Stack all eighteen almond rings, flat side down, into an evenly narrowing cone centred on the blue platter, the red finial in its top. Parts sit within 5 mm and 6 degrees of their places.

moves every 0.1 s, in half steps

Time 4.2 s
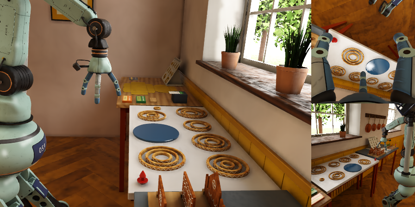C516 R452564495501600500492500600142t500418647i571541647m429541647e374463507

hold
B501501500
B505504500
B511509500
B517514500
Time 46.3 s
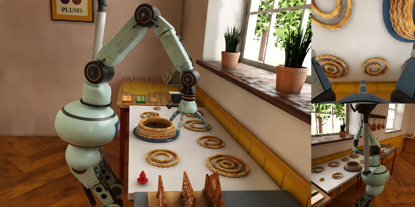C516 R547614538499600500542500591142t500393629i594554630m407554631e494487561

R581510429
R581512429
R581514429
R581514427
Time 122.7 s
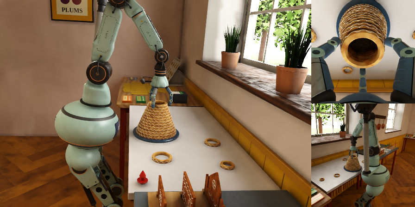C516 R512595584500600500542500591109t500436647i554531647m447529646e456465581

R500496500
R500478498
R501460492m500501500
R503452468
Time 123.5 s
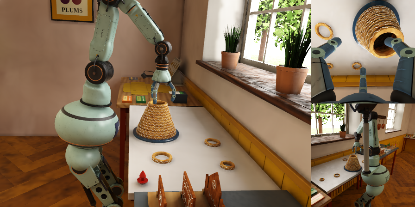C516 R514584563500600501542499591108t500437647i554531647m446531646e450464580

R509516396
R509528400498500500500
R509542404
R508556410
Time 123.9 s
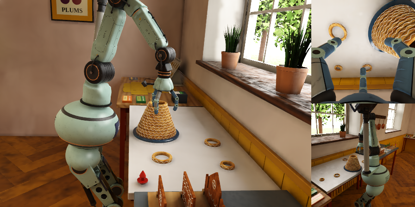C516 R516591541500600501542499591108t500437647i554531647m446531646e461467573

R505568418
R507574424
R507576424
R505578426
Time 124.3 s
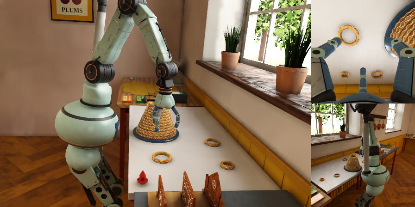C516 R517607524500600500542500591108t500437647i554531647m446531646e475474560

R504580428
R506582436
R504584450
R503576470
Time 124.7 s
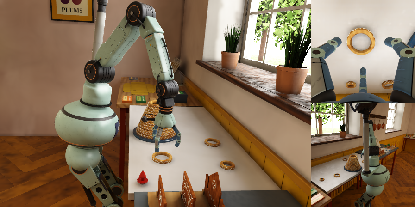C516 R518624512500600500542500591108t500437647i554531647m446531646e486486546

R501558486
R500534496
hold
hold
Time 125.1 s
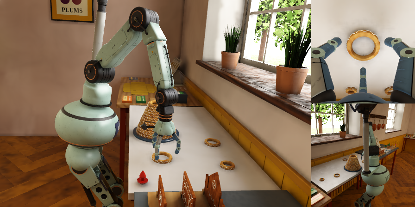C516 R518630511500600500542500591109t500437647i554531647m446531646e490491542

hold
hold
R498504500
R496508500
R498510500
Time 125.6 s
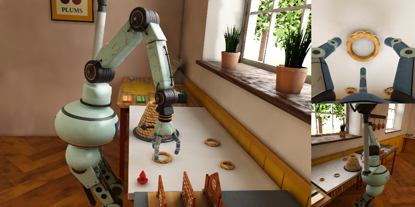C516 R518631511500600500542500591109t500437647i554531647m446531646e490492541

R498508500
R500508500
R500510500
R500510500
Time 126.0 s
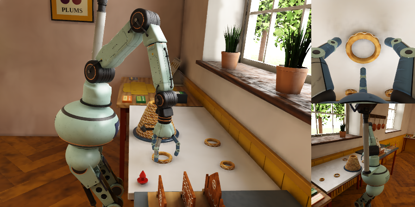C516 R518633511500600500542500591109t500437647i554531647m446531646e491493541

R500510500
R500510500
R500510500
R500510500
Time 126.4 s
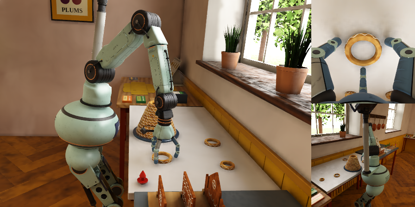C516 R518635511500600500542500591109t500437647i554531647m446531646e492495540

R500508500
R500506500
hold
hold
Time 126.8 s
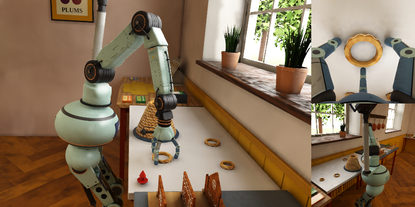C516 R518636511500600499542500591108t500437647i554531647m446531646e492495539

Rt500506499i495497500m506497500
Rt500512499i489494500m511494500
Rt500511500m511494500
Rt500507500i489494500m511493500
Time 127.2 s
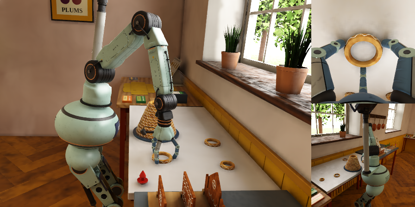C516 R518636511500600500542500591092t500447646i547527646m453527646e492495539

Rt500494500i499499500m502499500
Rt500498500i493496500m507496500
Rt500505500i488493499m512493499
Rt500509500i485491499m516491499
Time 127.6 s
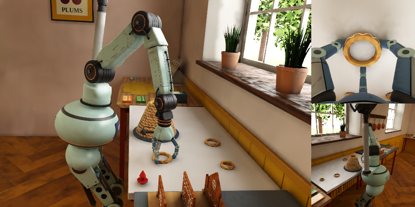C516 R518636511500600500542500591090t500445647i545525646m455526646e492495539

hold
hold
R498482500
R498460502i486494499m513493499
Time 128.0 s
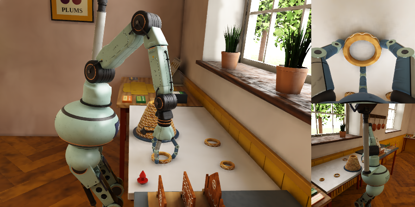C516 R518635511500600500542500591088t500445647i544524647m456525647e492494540

R499436512
R498422526
R498418546
R497422560
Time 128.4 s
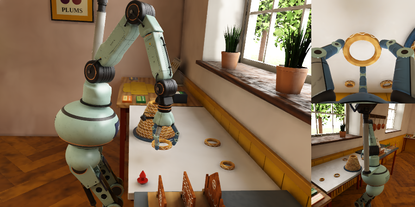C516 R517619517500600499542501591088t500445647i544524647m456525647e484483549

R496422566
R494424568
R494424570
R496424570
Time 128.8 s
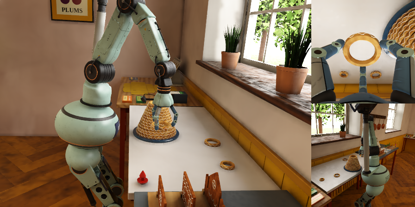C516 R516602531501600499542501591088t500445647i544524647m456525647e471472564

R496426572
R495430574
R495442582
R494454590
